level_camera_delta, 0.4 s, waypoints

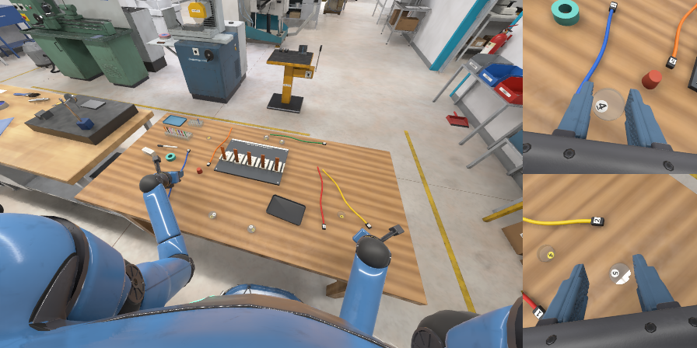R 400 658 211, 49 78 40, 64 0 -77, 52. L -420 676 537, -6 66 75, 100 0 8, 39. Base. Head 8 52. Camera 766, 0 78 62, 100 0 0

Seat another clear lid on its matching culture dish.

R500500500 L654501462500531500496 B500500500
